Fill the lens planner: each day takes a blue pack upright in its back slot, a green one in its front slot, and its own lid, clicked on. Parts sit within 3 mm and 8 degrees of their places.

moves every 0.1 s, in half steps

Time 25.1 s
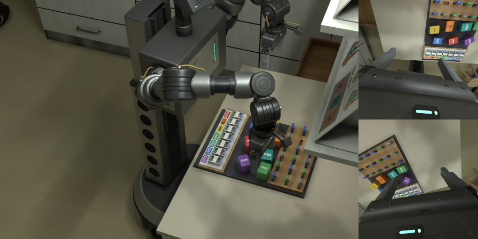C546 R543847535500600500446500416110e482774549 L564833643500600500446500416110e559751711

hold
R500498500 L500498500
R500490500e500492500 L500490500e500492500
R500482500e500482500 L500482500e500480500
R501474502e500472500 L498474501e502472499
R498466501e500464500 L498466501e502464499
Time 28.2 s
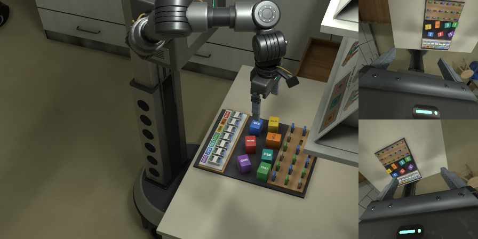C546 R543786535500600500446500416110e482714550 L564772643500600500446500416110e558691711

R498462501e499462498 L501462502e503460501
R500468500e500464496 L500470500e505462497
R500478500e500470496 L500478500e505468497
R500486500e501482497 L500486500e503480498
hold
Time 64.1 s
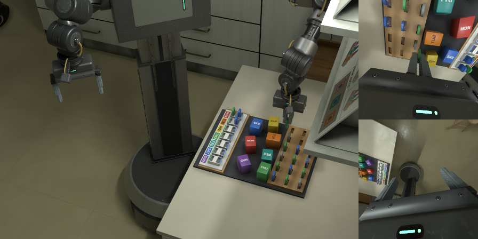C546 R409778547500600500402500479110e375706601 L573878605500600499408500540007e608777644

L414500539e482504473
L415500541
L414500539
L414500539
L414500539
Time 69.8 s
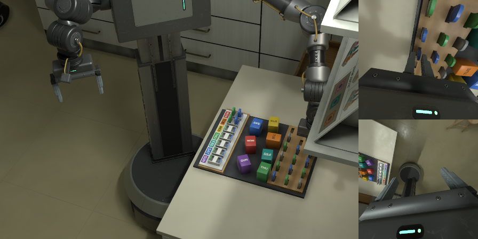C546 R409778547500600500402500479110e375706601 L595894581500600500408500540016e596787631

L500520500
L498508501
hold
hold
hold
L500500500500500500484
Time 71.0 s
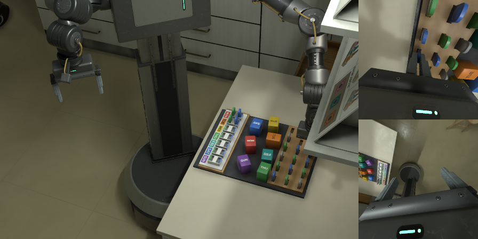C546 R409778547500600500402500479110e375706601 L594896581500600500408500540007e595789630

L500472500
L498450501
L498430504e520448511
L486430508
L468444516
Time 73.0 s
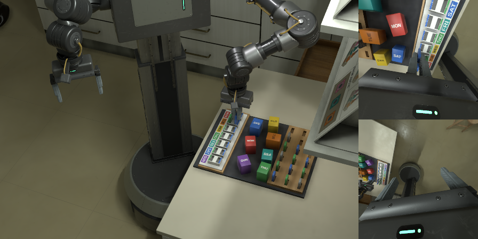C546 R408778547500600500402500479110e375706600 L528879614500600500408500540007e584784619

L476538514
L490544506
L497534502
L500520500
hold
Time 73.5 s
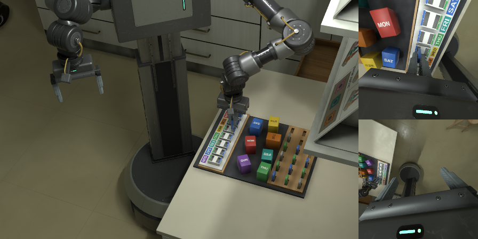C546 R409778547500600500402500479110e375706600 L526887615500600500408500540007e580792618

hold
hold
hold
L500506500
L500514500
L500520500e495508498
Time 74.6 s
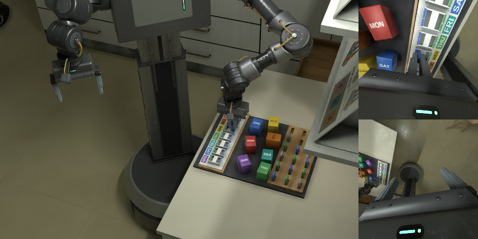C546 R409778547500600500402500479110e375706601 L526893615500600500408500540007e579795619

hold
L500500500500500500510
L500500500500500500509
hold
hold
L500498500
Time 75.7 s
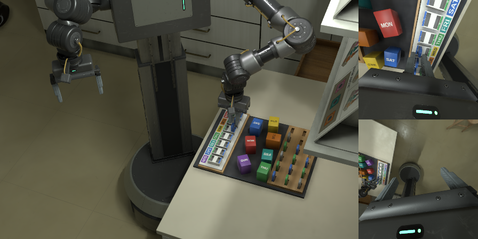C546 R408778547500600500402500479110e375706601 L527885615500600500408500540016e582789618

L547486473
L565496465
L579500457
L585500456e543476535
L584500457
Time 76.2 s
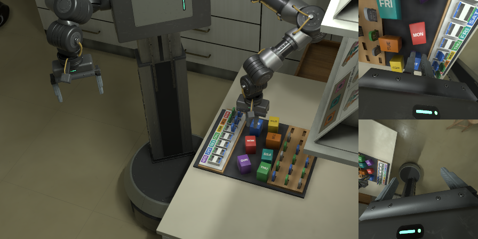C546 R409778547500600500402500479110e375706601 L545883605500600500408500540016e593784627

L583498455
L583500455
L579500457
L574502460
L560512468
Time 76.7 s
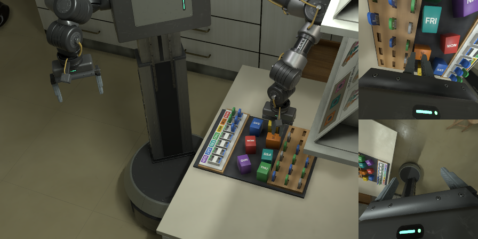C546 R409778547500600500402500479110e375706601 L567883594500600500408500540016e599781633

L541528479
L521544488
L509554495
L502546499e488522491
L500530500e492512493
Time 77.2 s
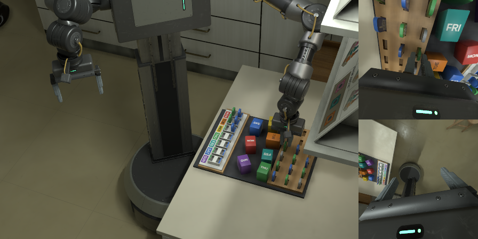C546 R409778547500600500402500479110e375706601 L573894591500600500408500540016e597787632

L500512500
L498504501
L498500501
hold
L500500500500500500484
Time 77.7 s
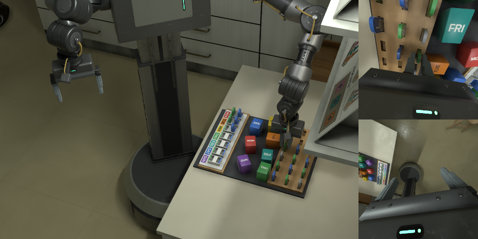C546 R409778547500600500402500479110e375706601 L573896590500600500408500540016e597788632

hold
hold
hold
hold
hold
L500496500
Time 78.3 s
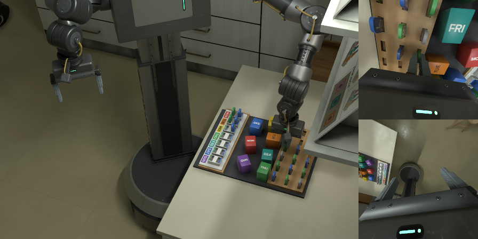C546 R409778547500600500402500479110e375706601 L573896590500600500408500540007e597788632

L500482500
L498464501
L497440502
L492426507
L474436515
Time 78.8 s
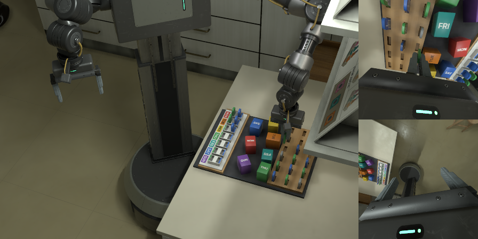C546 R409778547500600500402500479110e375706601 L572884591500600499408500540007e600781634

L455456526
L433476536e490488487
L418490542e480496477
L410498544
L409500547
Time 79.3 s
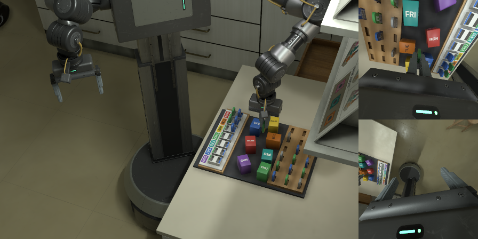C546 R409778547500600500402500479110e375706600 L551878602500600500408500540007e597778630

L409500547
L410500549
L412500548
L413502545
L425506538e436516456
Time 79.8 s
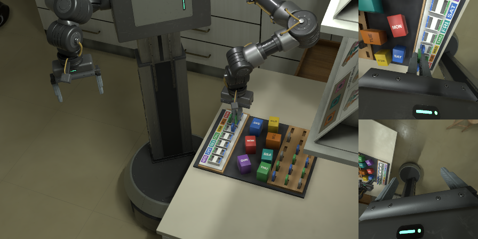C546 R409778547500600500402500479110e375706600 L527878614500600500408500540007e584784619

L442512531
L463528521
L483542510
L495540503
L498528501
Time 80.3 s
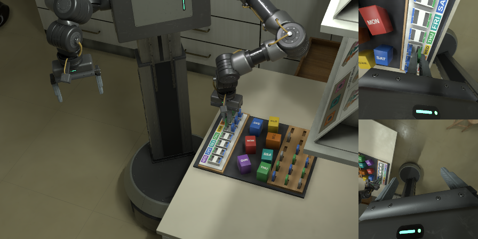C546 R409778547500600500402500479110e375706601 L520886618500600500408500540007e575791615

L500514500
hold
hold
hold
L501506502
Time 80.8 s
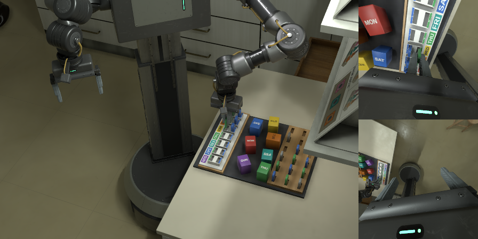C546 R408778547500600500402500479110e375706601 L520888618500600500408500540007e575793615

L499514503
L498520501
L500520500
L500520500
L500516500
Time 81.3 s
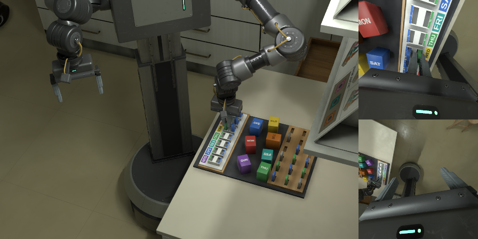C546 R408778547500600500402500479110e375706601 L520893618500600500408500540007e575797616

L500510500
hold
hold
L501502502500500500510
L501502502500500500509
hold
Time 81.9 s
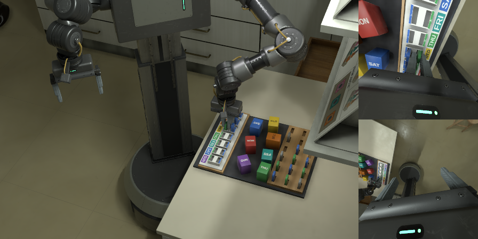C546 R408778547500600500402500479110e375706601 L520893618500600500408500540012e575798616

L500500500
L500490500
L500472500
L503460498
L507454496e505460493
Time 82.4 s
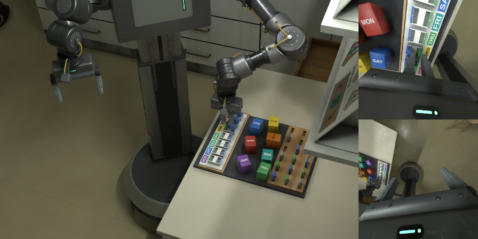C546 R409778547500600500402500479110e375706601 L520889618500600500408500540016e575794616

L524460489e519456501
L546476476
L568492466
L585498459
L592500455
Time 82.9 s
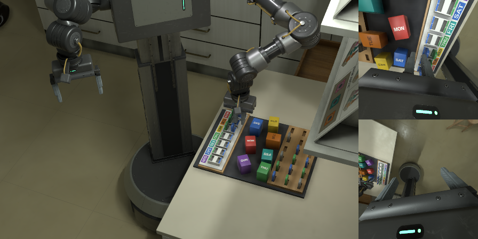C546 R408778547500600500402500479110e375706601 L534883610500600500408500540016e587786622

L593500454
L592500452
L591500453e534480531
L591500453
L593500454
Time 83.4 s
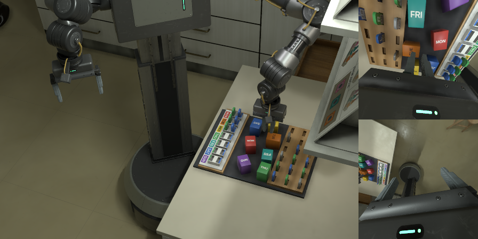C546 R408778547500600500402500479110e375706601 L560883598500600500408500540016e598781632

L592500455
L589498454
L577506461
L558520469
L538536481
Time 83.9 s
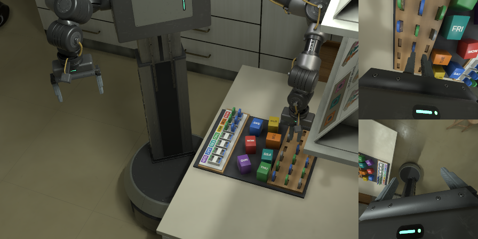C546 R409778547500600500402500479110e375706601 L581885587499600500408499540016e600781634

L517552490e484526488
L503552498
L500538500
L501520502
L498508501
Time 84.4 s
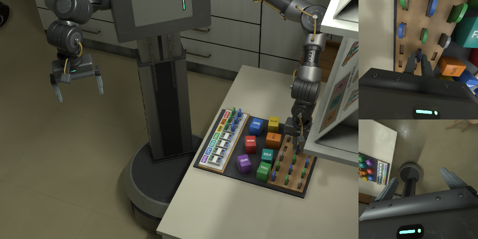C546 R409778547500600500402500479110e375706601 L584896586500600500408500540016e597788632

hold
hold
hold
L500498500500500500484
hold
hold
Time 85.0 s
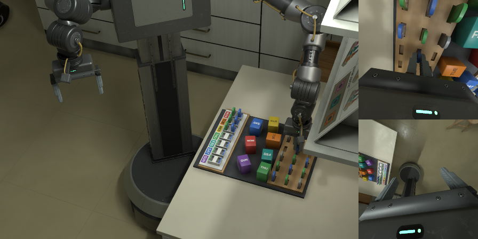C546 R409778547500600500402500479110e375706601 L584896586500600500408500540008e597788632

hold
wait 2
L500492500
L500474500
L498452501
L497430502
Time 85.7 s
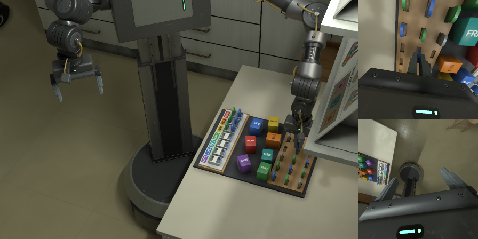C546 R409778547500600500402500479110e375706601 L584890586500600500408500540007e599784633

L485428506
L466444513
L444466518e499480494
L426484524e491492489
L415496528e486498483
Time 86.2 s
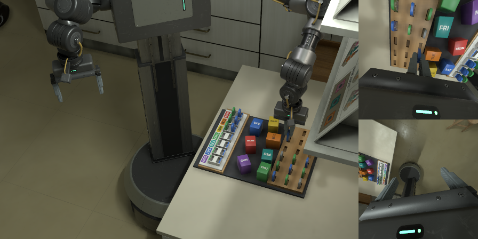C546 R409778547500600500402500479110e375706601 L572878590500600500408500540007e600777634

L408500529
L408502532
L409498531
L409500531
L408500529
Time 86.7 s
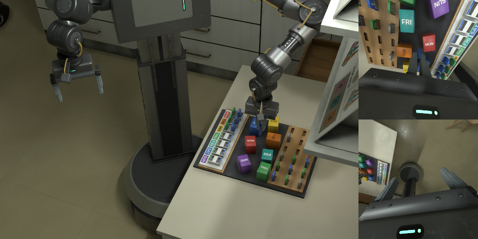C546 R409778547500600500402500479110e375706601 L547878598500600500408500540007e593780626

L411500530
L411500530e443510456
L421504527e442508459
L434508521
L454522517
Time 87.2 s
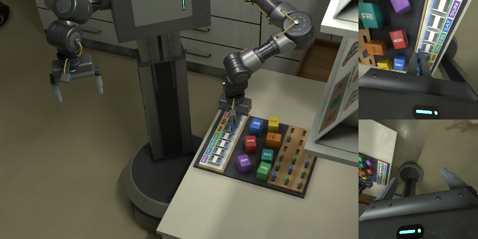C546 R408778547500600500402500479110e375706600 L525878605500600500408500540007e579783615

L475538509
L490542503
L497534502
L500520500
L500508500
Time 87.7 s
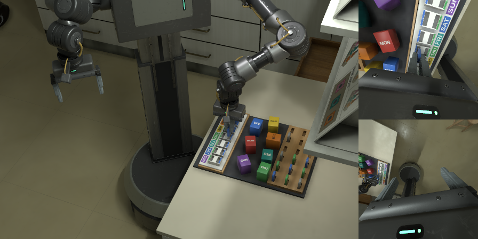C546 R409778547500600500402500479110e375706600 L522887606500600500408500540007e575791614

hold
hold
hold
L500506500
L500514500
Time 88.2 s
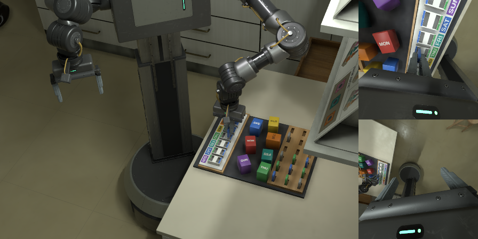C546 R409778547500600500402500479110e375706600 L521888606500600500408500540007e575791615

L500520500
L500522500
L500520500
L500516500
hold
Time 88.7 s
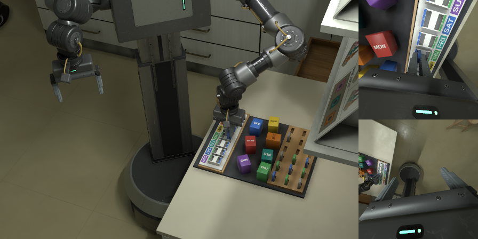C546 R409778547500600500402500479110e375706600 L521893606500600500408500540007e574795615

hold
L501504502
hold
L501504502500500500510
L500504500500500500509
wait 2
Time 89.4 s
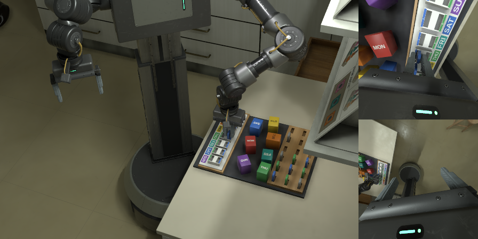C546 R409778547500600500402500479110e375706600 L521894606500600500408500540016e574795615

L500496500
L501480502
L501464502
L503456498
L512456493e511458496
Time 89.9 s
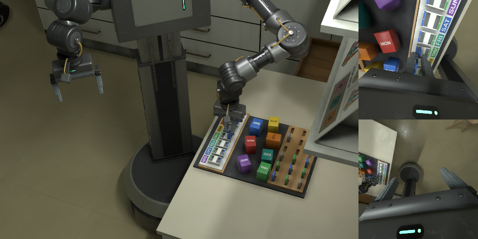C546 R409778547500600500402500479110e375706601 L522886606500600499408500540016e576791615

L531468482e522466506
L550486471e533480518
L568496461e542480525
L581498456e544480528
L584500454
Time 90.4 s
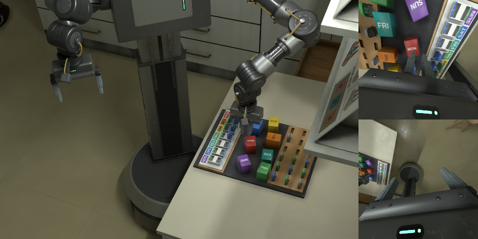C546 R409778547500600500402500479110e375706601 L539883596500600500408500540016e585784620

L584500454
L583500453
L583500453
L586500453
L583500453
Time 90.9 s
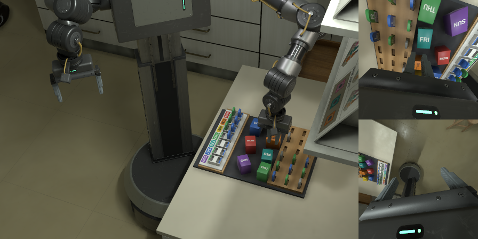C546 R409778547500600500402500479110e375706601 L562883584500600500408500540016e592782626

L580500455
L575502458
L557512467
L542526476e485512486
L523544487
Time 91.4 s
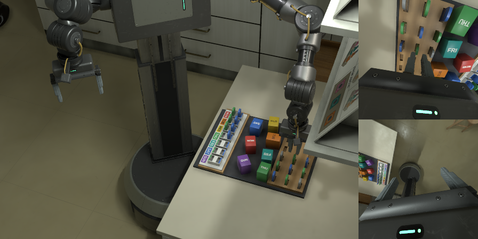C546 R409778547500600500402500479110e375706601 L578887575500600500408500540016e591783624

L509554495
L503548501
L500528500
L498512501
L498504501
